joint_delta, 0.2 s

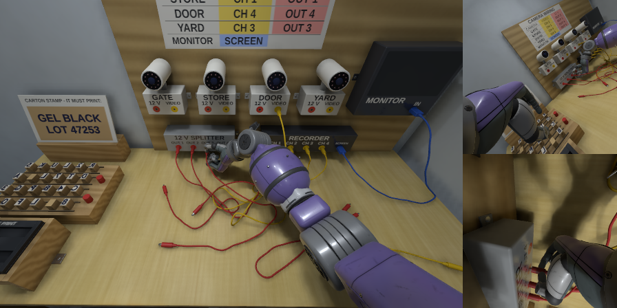R joints 73 0 -31 56 51 -58 138, 677 91 66, 49 86 -10, -5 -9 -100, 0, tips 13 36 105, 19 55 108, 6 45 63, -10 43 56. L joints -25 57 67 113 108 -55 -37, 380 460 223, 35 -14 -93, -86 35 -38, 17, tips 15 -24 124, 16 -69 125, 6 -43 74, -10 -40 66. Torso joints 408. Base. Head 0 43. Camera 176 0 515, 74 0 -68, 0 -100 0

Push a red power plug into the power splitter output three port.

R514496504480507505487500t506518490i504482487m500500500r500500500 L500502498499499502501499t500500500i500500500m499500500r500500500 B500500500
